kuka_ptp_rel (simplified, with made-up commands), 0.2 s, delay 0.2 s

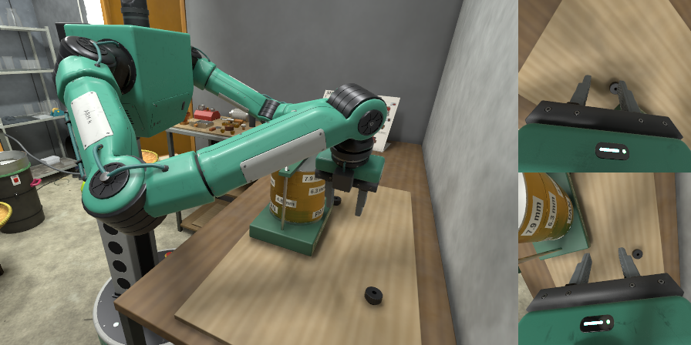R joints 57 41 -40 83 -107 99 -43, 684 -310 186, 8 28 -96, 95 -31 -1, 48. L joints 60 9 -55 74 -140 100 64, 717 47 117, 23 6 -97, 30 -95 1, 48. Torso joints 680. Base. Camera 610 -815 467, -19 89 -41, 98 22 3

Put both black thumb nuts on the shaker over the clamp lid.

R: PTP_REL {A1 2.30, A2 -2.83, A3 -4.44, A4 -9.46, A5 -4.29, A6 -2.31, A7 -9.84}
L: PTP_REL {A1 -1.02, A2 -2.60, A3 1.05, A4 -4.00, A5 1.14, A6 -0.49, A7 4.85}
